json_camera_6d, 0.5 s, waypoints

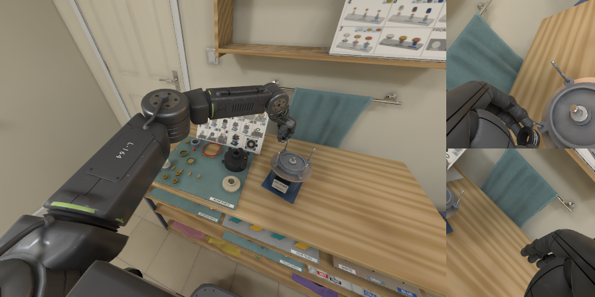R 477 71 260, 0 74 67, 31 -64 71, 81, tips 13 -10 103, 18 89 104, 3 90 105, -11 90 102, -24 88 86. L 233 -40 578, 0 74 67, -87 33 -37, 15, tips 13 -24 104, 20 -52 105, 5 -52 106, -9 -34 50, -18 -34 46. Base. Head 18 42. Camera 611, 0 -74 -67
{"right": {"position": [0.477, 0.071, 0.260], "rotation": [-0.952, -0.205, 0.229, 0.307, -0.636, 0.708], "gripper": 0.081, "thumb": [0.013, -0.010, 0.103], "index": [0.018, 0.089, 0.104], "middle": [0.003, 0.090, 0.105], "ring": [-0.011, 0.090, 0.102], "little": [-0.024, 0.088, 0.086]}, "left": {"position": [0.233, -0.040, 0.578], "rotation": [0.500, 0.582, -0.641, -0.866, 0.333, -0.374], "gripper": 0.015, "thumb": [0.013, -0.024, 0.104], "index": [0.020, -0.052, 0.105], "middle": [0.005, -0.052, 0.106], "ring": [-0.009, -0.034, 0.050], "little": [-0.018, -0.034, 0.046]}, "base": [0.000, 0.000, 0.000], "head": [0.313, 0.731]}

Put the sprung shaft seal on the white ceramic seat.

{"right": {"position": [0.477, 0.071, 0.260], "rotation": [-0.952, -0.205, 0.229, 0.307, -0.637, 0.707], "gripper": 0.081, "thumb": [0.013, -0.010, 0.103], "index": [0.018, 0.089, 0.104], "middle": [0.003, 0.090, 0.105], "ring": [-0.011, 0.090, 0.102], "little": [-0.024, 0.088, 0.086]}, "left": {"position": [0.287, -0.010, 0.555], "rotation": [0.402, 0.614, -0.680, -0.916, 0.268, -0.300], "gripper": 0.001, "thumb": [0.014, -0.031, 0.103], "index": [0.020, -0.049, 0.105], "middle": [0.005, -0.048, 0.104], "ring": [-0.008, -0.034, 0.050], "little": [-0.018, -0.034, 0.046]}, "base": [0.000, 0.000, 0.000], "head": [0.313, 0.731]}
